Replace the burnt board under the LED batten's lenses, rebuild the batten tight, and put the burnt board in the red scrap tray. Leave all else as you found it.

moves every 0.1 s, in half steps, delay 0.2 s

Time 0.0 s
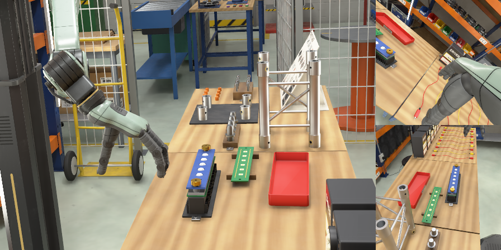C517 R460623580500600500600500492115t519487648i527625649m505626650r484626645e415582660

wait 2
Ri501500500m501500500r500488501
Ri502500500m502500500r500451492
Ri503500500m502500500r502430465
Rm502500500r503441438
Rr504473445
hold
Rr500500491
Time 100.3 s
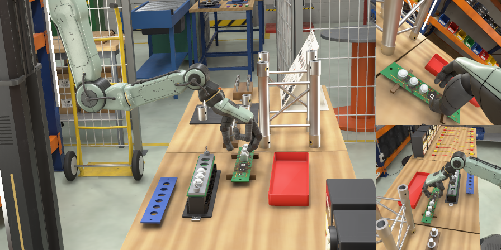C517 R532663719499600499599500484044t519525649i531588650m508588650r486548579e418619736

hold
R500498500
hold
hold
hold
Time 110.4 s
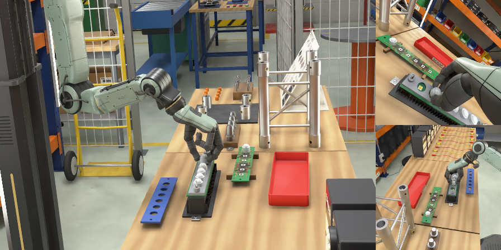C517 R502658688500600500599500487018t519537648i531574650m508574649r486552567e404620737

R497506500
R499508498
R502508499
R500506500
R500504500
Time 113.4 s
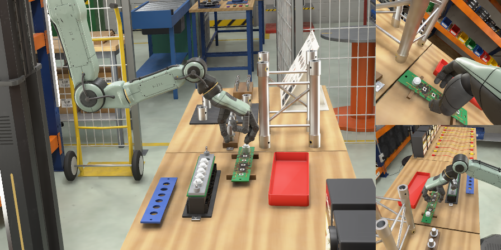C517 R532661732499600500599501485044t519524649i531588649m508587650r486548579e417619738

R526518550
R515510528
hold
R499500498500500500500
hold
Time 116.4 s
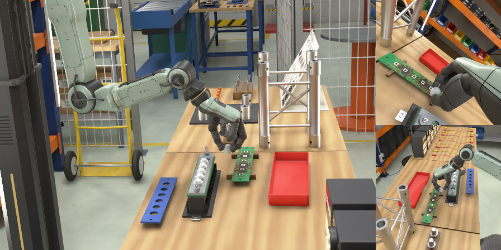C517 R517657701501600501599500487017t520538648i531575650m508574650r486551568e410620735

R439508497
R449508504
R472504505
R491502501
Rt499510498
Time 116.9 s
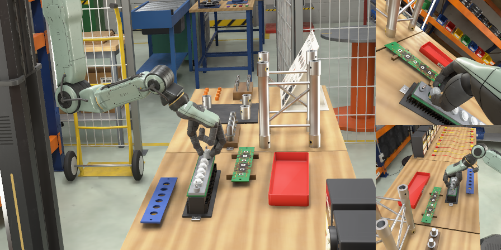C517 R503658698501600500599499487017t520538648i531575650m508574650r486551567e400620740

hold
hold
R498502501
R497504500
R499508498
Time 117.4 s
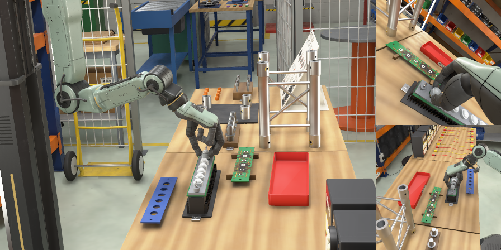C517 R503658698500600500599500487018t519538649i531575650m508574650r486551567e400620740

R499508498
R500506500
R500504500
hold
hold
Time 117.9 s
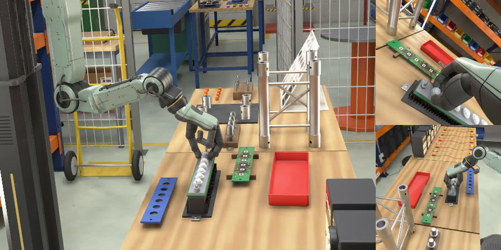C517 R502660698500600500599500487018t519538649i531575650m508574650r486551567e400620740

hold
R500502500t500506499i500497499m500497499
Rt499500500i500499500m500499500
R500502500t500499500i500501500m500501500
hold
R500498500t500500499i500502500m500501500
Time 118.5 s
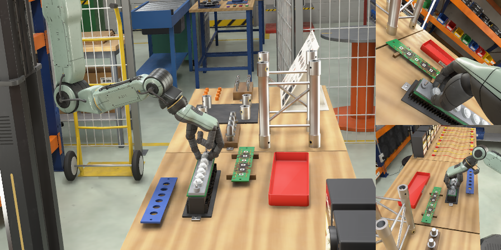C517 R502660698500600500599500487020t518536649i531575650m508575650r486551567e399620740

Rt500499500m500502500
R500494500t500495500i500505500m500506500r500500501
R500488500t501492500i500508500m500509500r500498506
R498468497t501490500i500511500m500510500
R490452490t501489500i500511500m500510500r500499506
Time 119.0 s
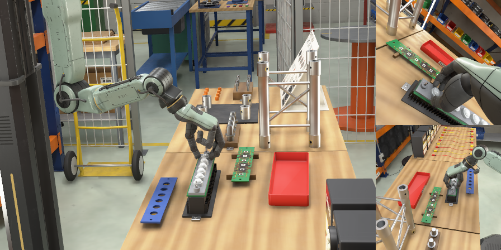C517 R502659698500600500599500487031t519531649i531581650m508581650r486551569e400620740

R468464462t500489500i500511500m500511500r500499507
R447486432t500489500i500511500m500511500r500499506
R436498420500502500500t500489500i500511500m500511500
R435500419499502498500t500491500m500508500
R433502420r500500501
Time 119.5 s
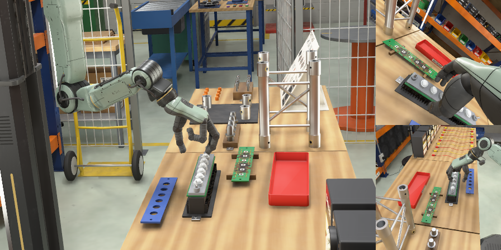C517 R492652685501600500599499487065t519515649i531599650m508598650r486548579e401620740

R433502420t500498500
R436502420
R438508424500500500500
R450526437
R464546457
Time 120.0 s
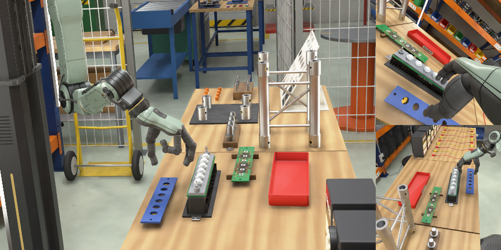C517 R475653664503600500599497487074t519510649i531602650m508602650r486548580e404620735

R481556477498502501500
R494556492
R499552498
R500544500
R498526501
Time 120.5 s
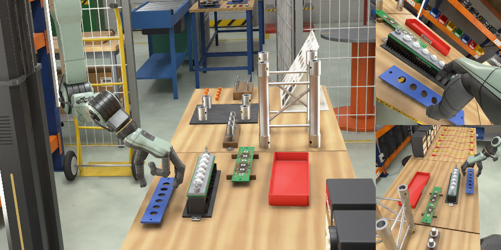C517 R469667657503600500599497486074t519510649i531602650m508602650r486548580e404620735

R498508501
hold
hold
R501514502t500504500i500497500m500496500
R503528500t500507500i500493500m500493500
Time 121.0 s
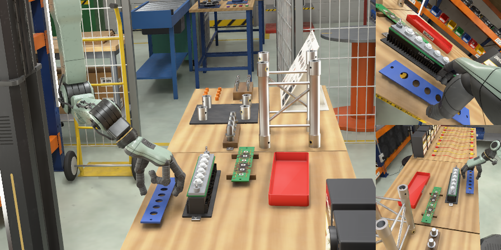C517 R469670657503600500599497486074t519510649i531602650m508602650r486548580e403620735

R500526500t500510500i500490500m500490500
R500516500t500511500i500489500m500489500
R500508500t500510500i500489500m500489500
Rt500510500i500495500m500494500
Rt500499500i500499500m500499500
